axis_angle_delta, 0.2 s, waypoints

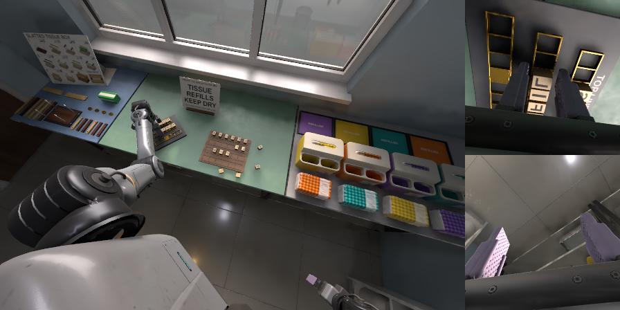R 280 -369 887, 0 0 -100, 0 100 0, 94. L 254 731 838, 0 0 -100, 22 98 0, 36. Base. Head 45 66. Camera 202 42 1652, 29 29 -91, 71 -71 0

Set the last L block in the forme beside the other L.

right position: 0.0 0.0 0.0
left position: 0.3 -0.5 2.0; rotation: 0.05 -0.02 -1.00 0.5
base: 0.0 0.0 0.0
head: -0.1 0.0
